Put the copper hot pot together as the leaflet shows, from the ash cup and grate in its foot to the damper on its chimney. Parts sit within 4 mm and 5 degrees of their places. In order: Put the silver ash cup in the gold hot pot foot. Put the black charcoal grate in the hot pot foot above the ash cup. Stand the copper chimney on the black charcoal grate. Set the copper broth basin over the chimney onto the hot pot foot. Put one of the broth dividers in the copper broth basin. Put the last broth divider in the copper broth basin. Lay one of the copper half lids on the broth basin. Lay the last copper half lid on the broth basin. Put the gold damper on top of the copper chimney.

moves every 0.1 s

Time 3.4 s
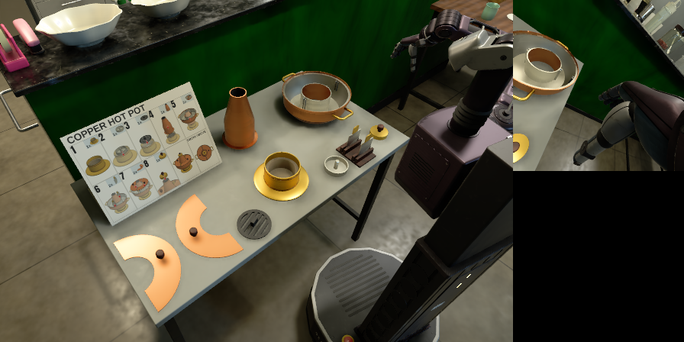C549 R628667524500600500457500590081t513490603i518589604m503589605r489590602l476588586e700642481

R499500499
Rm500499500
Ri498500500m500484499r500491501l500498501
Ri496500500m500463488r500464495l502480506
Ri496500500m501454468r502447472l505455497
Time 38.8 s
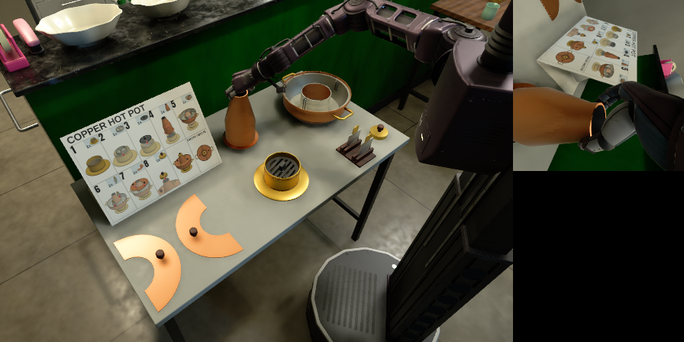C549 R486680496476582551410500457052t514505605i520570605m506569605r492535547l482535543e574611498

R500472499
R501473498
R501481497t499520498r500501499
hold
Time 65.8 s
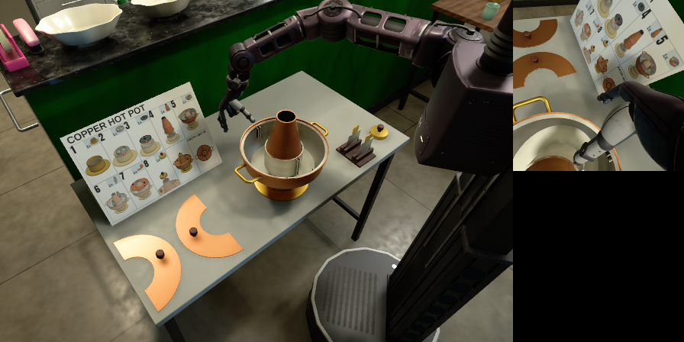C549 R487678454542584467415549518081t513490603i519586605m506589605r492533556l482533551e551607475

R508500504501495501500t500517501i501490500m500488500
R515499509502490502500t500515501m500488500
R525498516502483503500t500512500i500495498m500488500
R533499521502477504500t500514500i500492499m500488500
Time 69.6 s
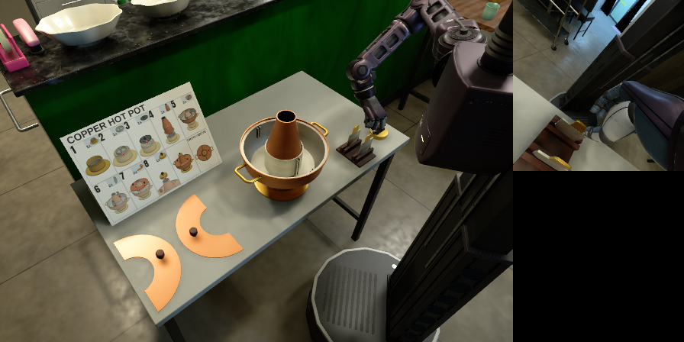C549 R597697472500600500563500422023t512522605i520557606m506557605r492534556l482533550e627613509

R501506500500501500500
R501513501
R501518502
R500520501t501502500i500498500m500499500
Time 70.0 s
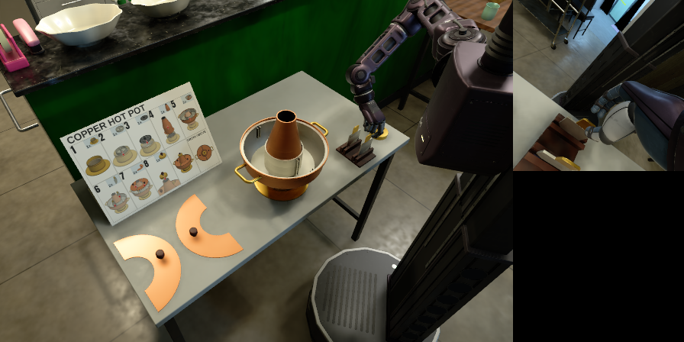C549 R598703473500600500562500422023t512522605i520557606m506557605r492534556l482533550e625614509

R500519500t501507499i500496499m500497499r500500499
R500516499t500502500i500499500m500499500
R499509499t500505499i500497499m500498499
Rt500499500i501500500m500499500
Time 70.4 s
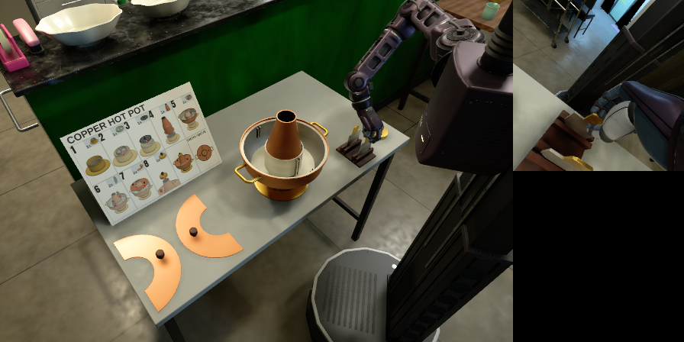C549 R597708473500600500562500422015t513527604i520553605m505554605r492534555l482533550e620616509

hold
Rt500503500i500496500m500496500
R500500499m500496500
Rt500504500i500495500m500496500
Rt500503500i500496500m500496500
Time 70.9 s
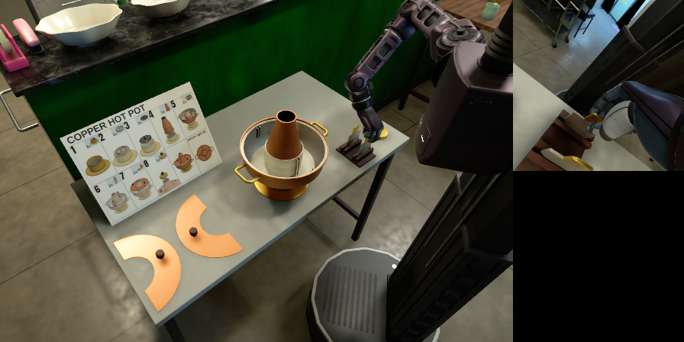C549 R597708473500600500562500422008t513529604i520549605m505550605r492534555l482533550e620616509

Rt500503500i500496500m500496500
Rt500503500i500495500m500495500
Rt500503500i500495500m500495500
Rt499500500m500497500
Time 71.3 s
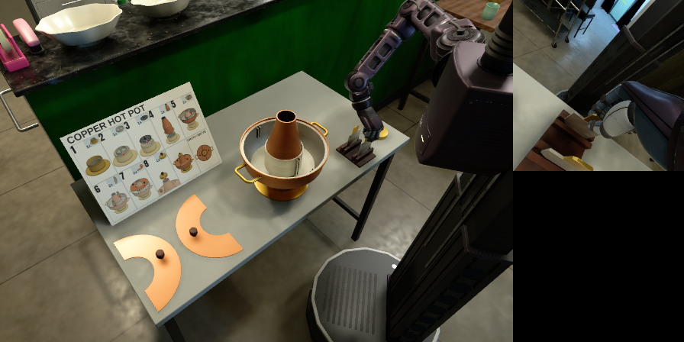C549 R597708473500600500562500422001t513531605i521545606m506545605r492534555l482533550e620616509

Rt500505498i499499499m500499499
Rt501510496i498498498m499498498r500500498l500500498
hold
Ri499496498m500496498r500500497l500500498
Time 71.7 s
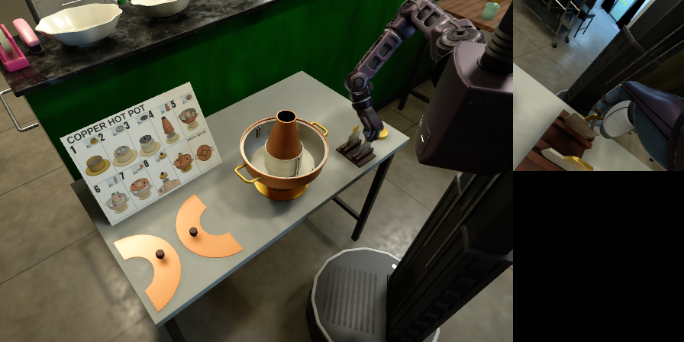C549 R597708473500600500562500422000t513533604i519545605m505545605r492534554l482533548e620616509

Rt501507498m500496498l501500498
Ri499495499r500500498
Rr500500498l500500498
hold
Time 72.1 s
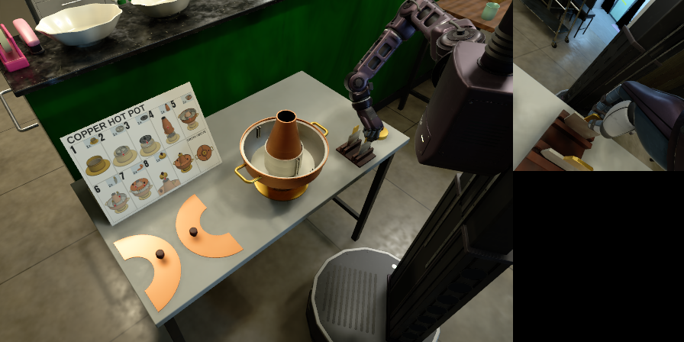C549 R597708473500600500562500422000t513533604i520545605m505545605r492533551l483533546e620616509

R500495499t501508497r500500498l500500498
R500486499
R499478499
R500474499r500501498l500501499
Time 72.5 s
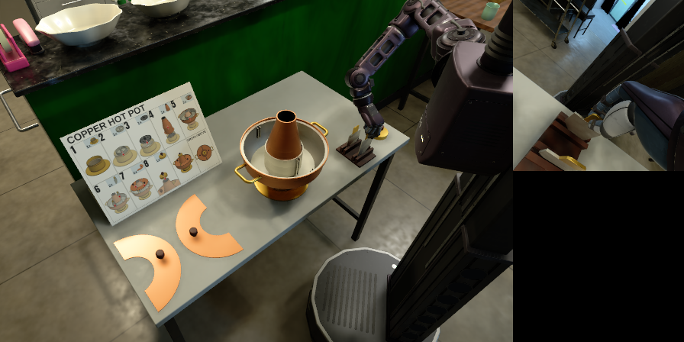C549 R597703473500600500562500422000t513533604i519545606m505545605r492533549l482533544e624615509

R500473499
R500475499
R500482499
R500491499
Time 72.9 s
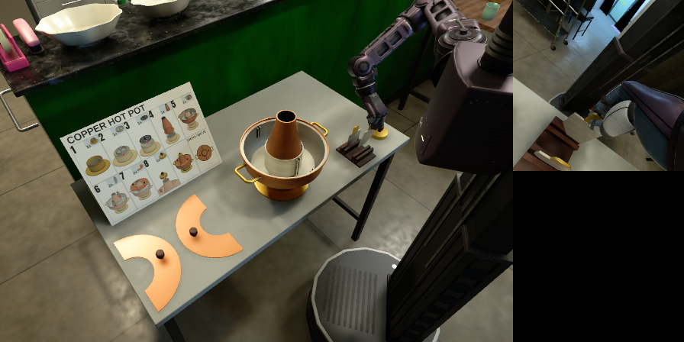C549 R598694473500600500562500422000t513533604i519545606m505545605r492534548l482534543e630612509

Rr499501499l500501499
hold
hold
R495491495500505500500
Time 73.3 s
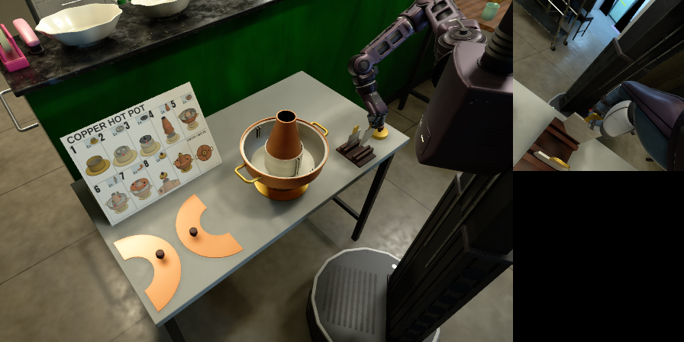C549 R598693473500600500562500422000t513533604i519545606m505545605r491535547l482535542e630612509

R489481491499511499500
R482470486499518499500
R477462482499524499500
R473458479499527499500
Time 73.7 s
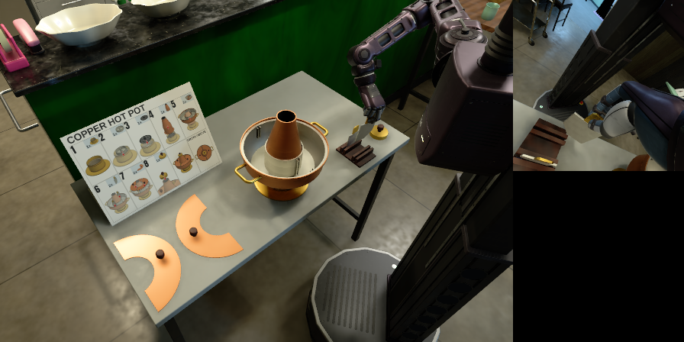C549 R591682468501600499542499409000t513533604i519545606m505545605r491535547l482535542e633610508

R471458477499528499500
R469462476499528499500
R467468474498528500500
R464476472498528500500
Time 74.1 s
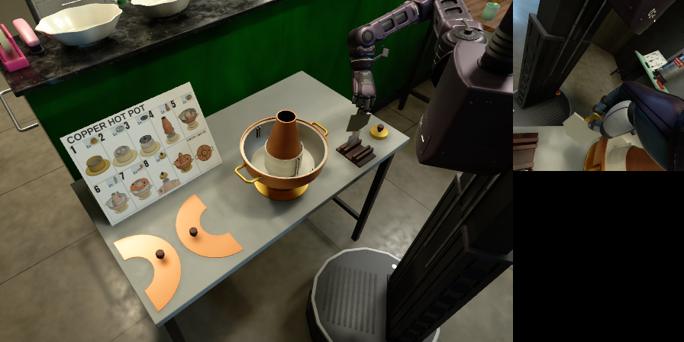C549 R579667459501600498505498400000t513533604i519545606m505545605r491535547l482535542e633609508

R461483470498528500500
R457492467498528500500
R455498466499528500500t500507498r500501500
R454502465499529501500e451500501
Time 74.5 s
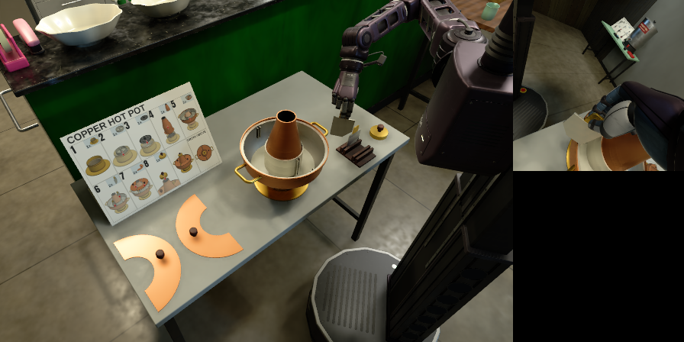C549 R562662446501600496466496406000t513533604i519545606m505545605r491535547l482535542e619609510

R455504464498528501500e447498497
R456506464498528502500
R458507466498526502500
R466506472499521502500
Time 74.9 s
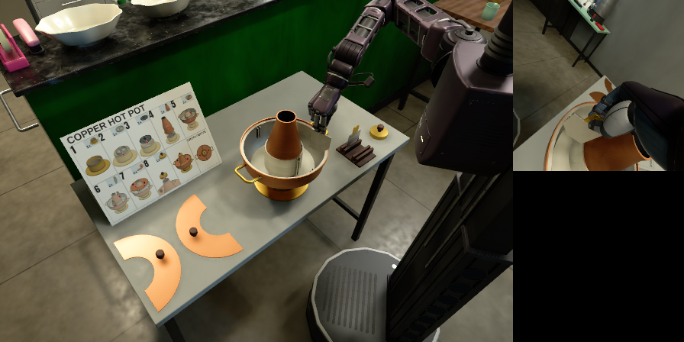C549 R544665433499600494433495426000t512533604i519544606m505545605r491536547l482535542e596610507

R475504479499516502500
R487502489499509502500
hold
R500500499
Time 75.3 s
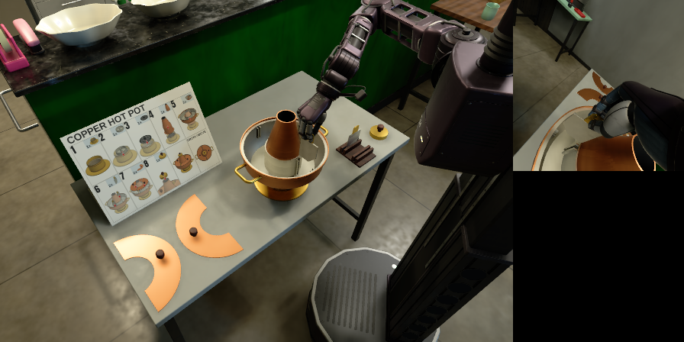C549 R537666428496600493423492437000t512533604i519544606m505545605r491536547l482535542e588613504

hold
R500500498501500500500
hold
hold
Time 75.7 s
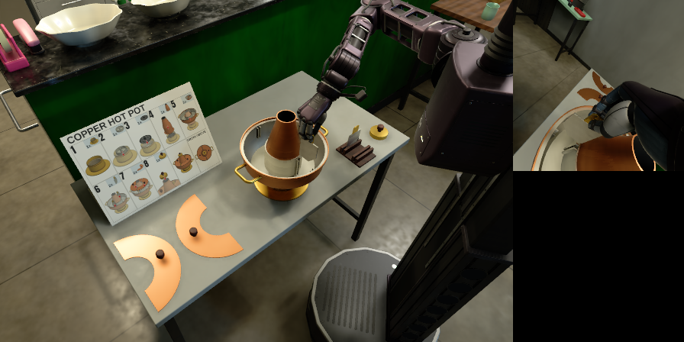C549 R537666427496600493423493437000t512533604i519544606m505545605r491536547l482535542e587613504

hold
hold
hold
R501500499
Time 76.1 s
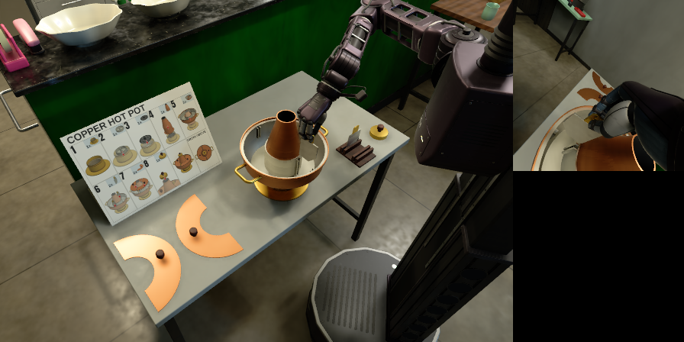C549 R538666427496600493423493437000t512533604i519544606m505545605r491536547l482535542e587613504

hold
hold
hold
R500504498502498500500
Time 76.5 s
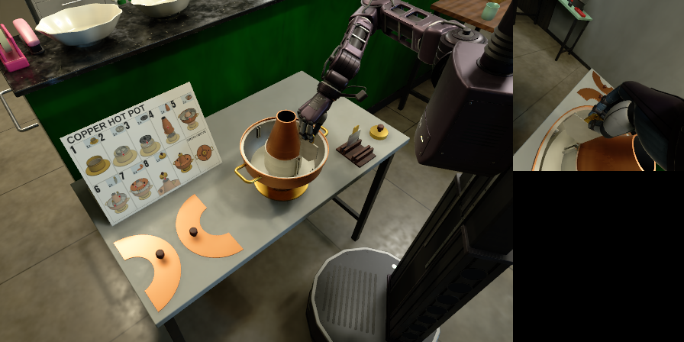C549 R538666428496600493423493437000t512533604i519544606m505545605r491536547l482535542e588613504

R500508498504497499500
R500512498
R500515498
R500516499
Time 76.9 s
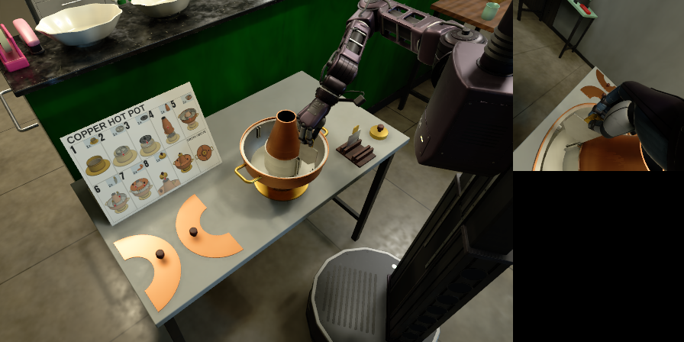C549 R538671427497600497425496435000t512533604i519544606m505545605r491536547l482535542e586615503

R500516499
R500516499
R500517500m500497499
R499517500
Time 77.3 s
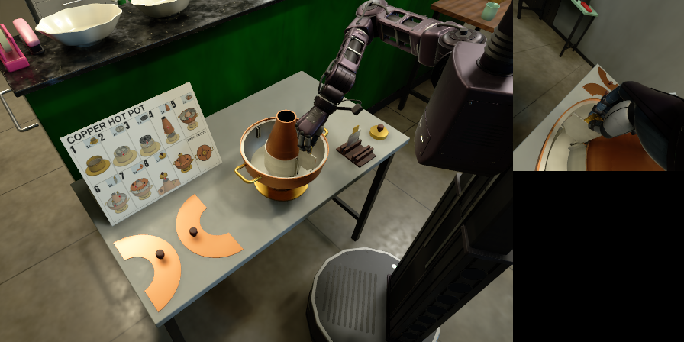C549 R537677428497600497424496435000t512533604i519544606m505545605r491536547l482535542e586620503

R500518500
R500519500
R500519499
R500519499
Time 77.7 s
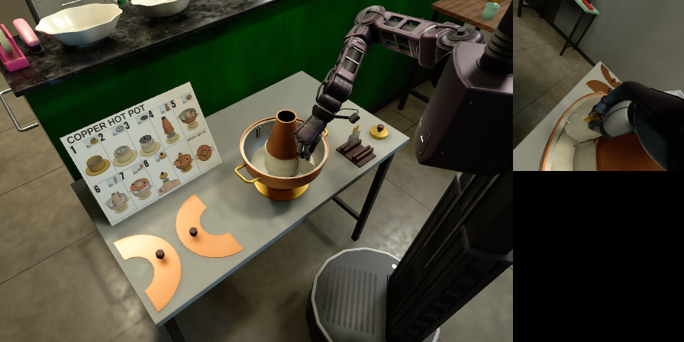C549 R537685428497600497425496435000t512533604i519544606m506545605r491536547l482535542e586624502

R500517499
R500511499
hold
hold
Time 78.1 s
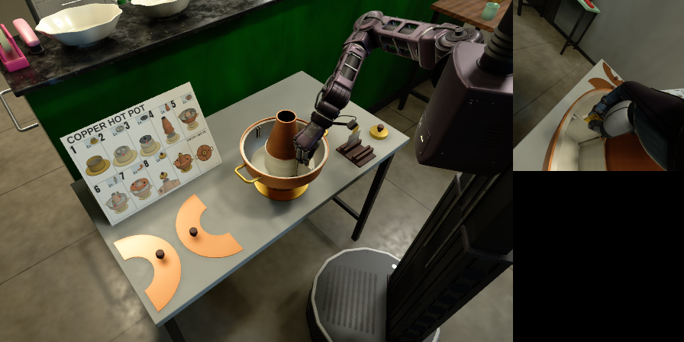C549 R537690428497600497424496435000t512533604i519544606m506545605r491536547l482535542e586627501

hold
Rt500504499i500498499m500499499
R500500499500499500500t500501500i500499500m500499500
Rt500498500i500502500m500502500
Rt500496500i500504500m500504500
Rt500490500i500513500m500511500r500500501l500500501
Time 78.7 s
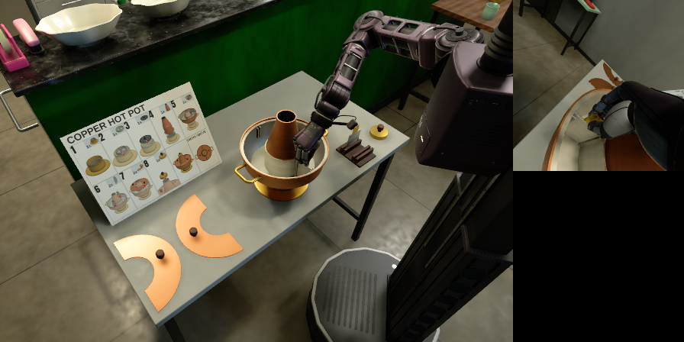C549 R537690428497600497425496434004t512530604i520546606m506547605r491536547l482535542e586627501

Rt500492500i500510500m500509500r500497503l500498504
Rt500495500i500506500r500498505l500499503
Rr500499503l501499505
R500495499r500500502
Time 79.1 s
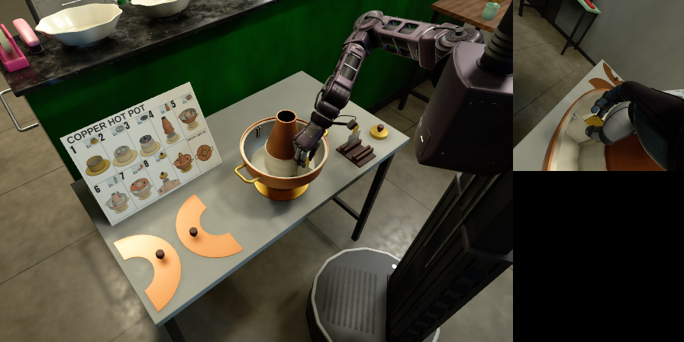C549 R537690428497600497425496434020t512523604i520556606m506555605r491534551l482534546e586627501

R500486499r500500502l501499503
R500473499
R501460499r500500502l500500501e500474506
R501452499r500500502l500500501e500468506
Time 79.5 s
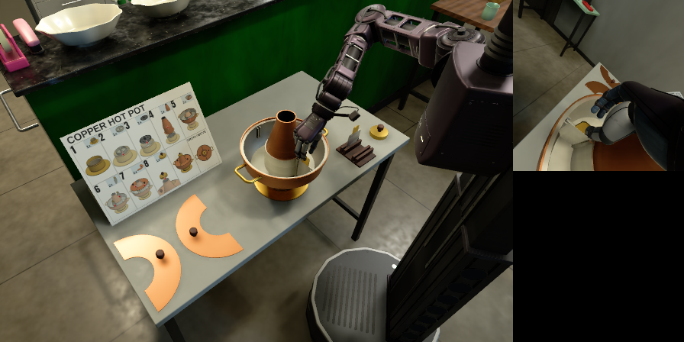C549 R537680428497600496425495434021t512523604i520556606m506556605r491533553l482533549e586621503

R501449498
R500455498
R500466499
R500479499
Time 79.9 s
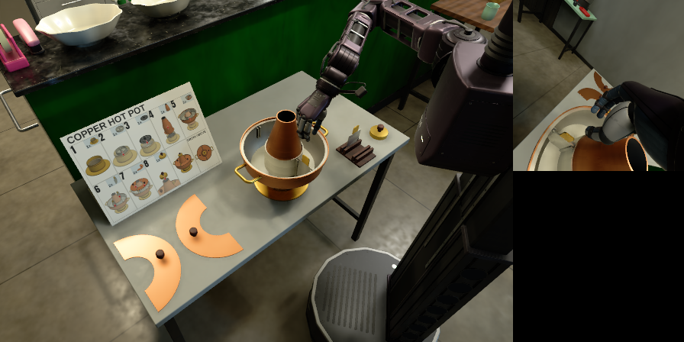C549 R537662428497600497425495434021t512523604i520556606m506556605r491533555l482533550e586610504

hold
hold
hold
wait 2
B500502497
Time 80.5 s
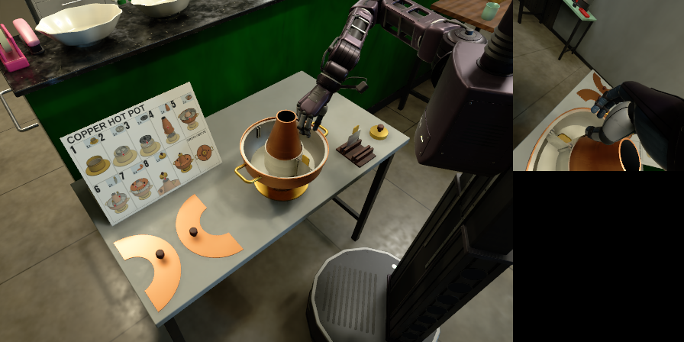C549 R537660428497600497425496434021t512523604i520556606m506556605r491533555l482533550e586609504

B501508488
B503516475
B506524461
B507532449
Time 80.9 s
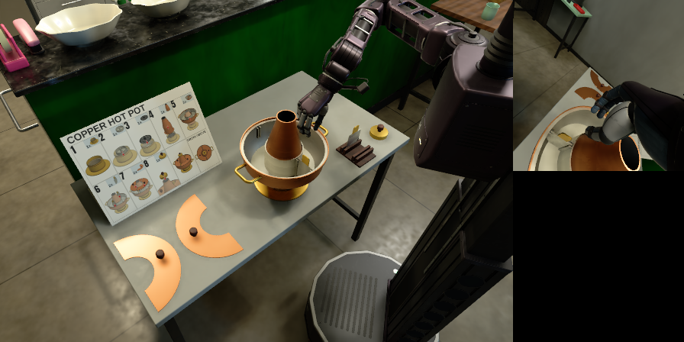C549 R537660428497600497421495439021t512523604i520556606m506556605r491533555l482533550e591609501

B509538439
B510542432
B511546427
B512547424
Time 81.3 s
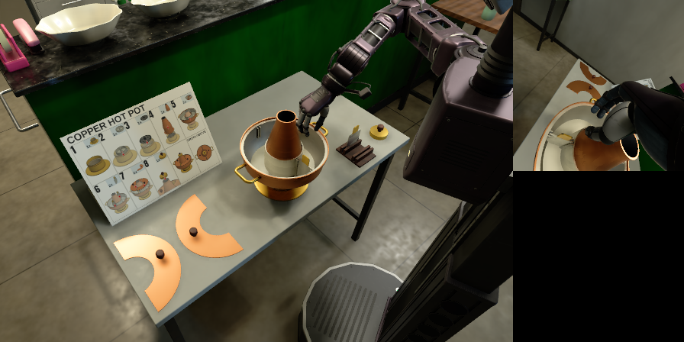C549 R537660428496600497410495456021t512523604i520556606m506556605r491533555l482533550e604609489

B512548423
B511546427
B510543431
B509537439
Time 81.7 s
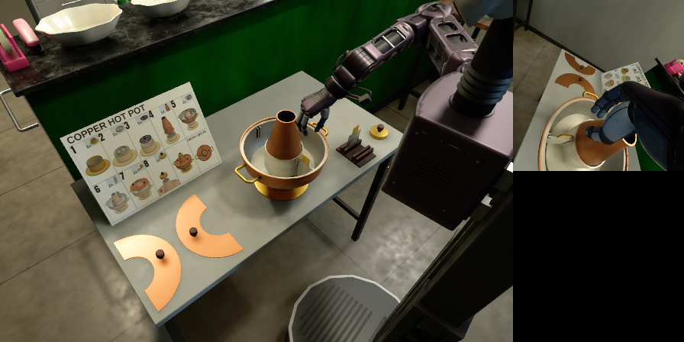C549 R537660428496600498403496476021t512523604i520556606m506556605r491533555l482533550e617609473

B508532448
B506525461
B504517473
B501508487
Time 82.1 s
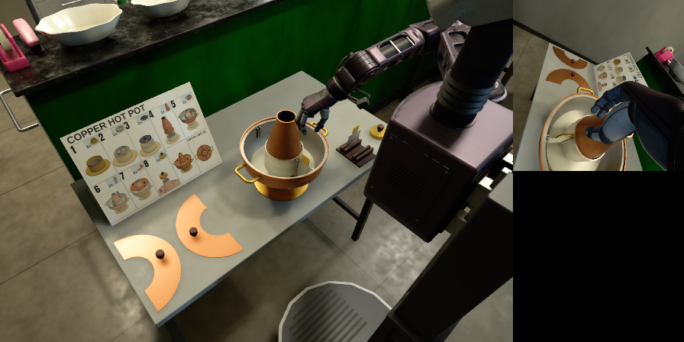C549 R537660429496600499401496489021t512523604i520556606m506556605r491533555l482533550e622609463

hold
hold
hold
hold
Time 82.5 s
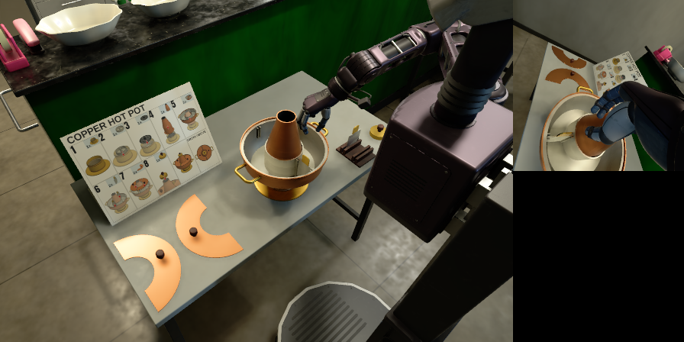C549 R538660429495600499401495489021t512523604i520556606m506556605r491533555l482533550e622609463

hold
hold
hold
R507505506500504500500t500499500m500501500
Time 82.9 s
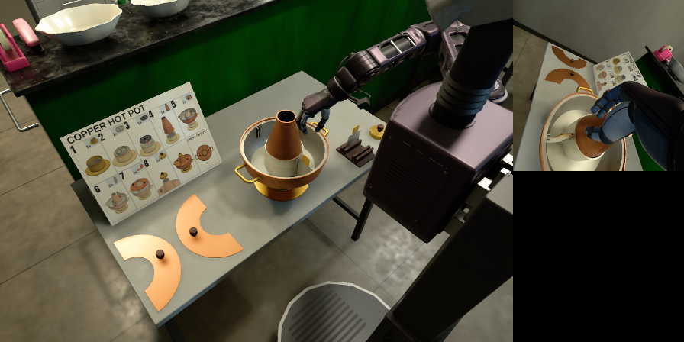C549 R538660429496600499401496489021t512523604i520556606m506556605r491533555l482533550e622609463

R514510514500508500500
R524517525500514499500
R531522533500518499500
R535525537501520499500
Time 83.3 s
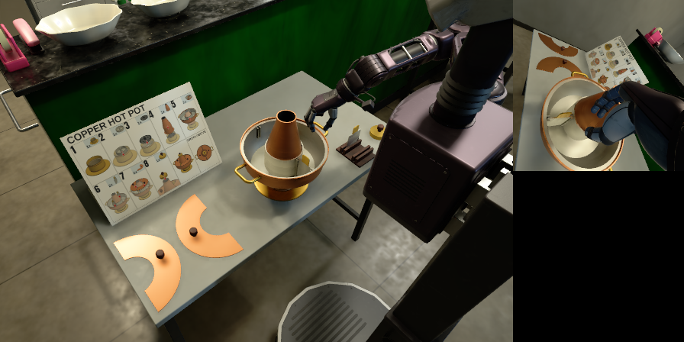C549 R546666438496600499400496507022t512522604i520556606m506557605r491533555l482533550e634612459

R536526538501521499500
R535526537500521499500
R535526538500521499500
R536526539500520498500
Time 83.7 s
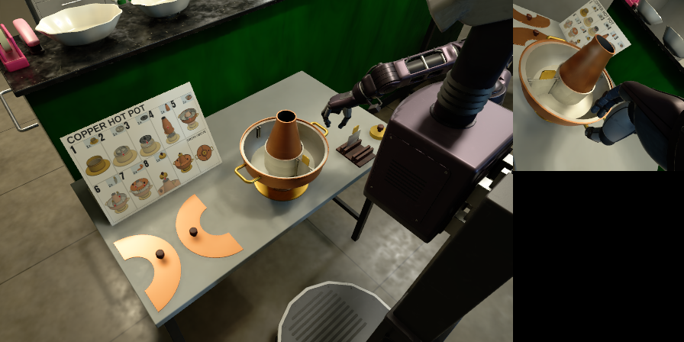C549 R561677454497600500407497535022t512522604i520556606m506557605r491533555l482533550e648614451

R536526539500520498500
R535526538500521499500
R535526538501521499500
R535526538500521499500
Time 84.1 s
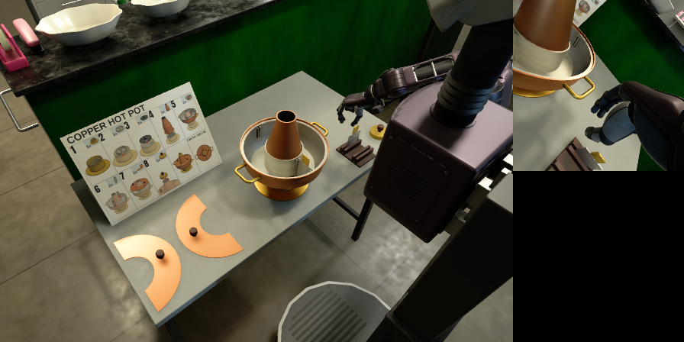C549 R576688470499600500421499561022t512522604i520556606m506557605r491533555l482533550e655614446

R534524537500520499500
R527519530500516499500
R519514521500511499500
R510507511501506499500
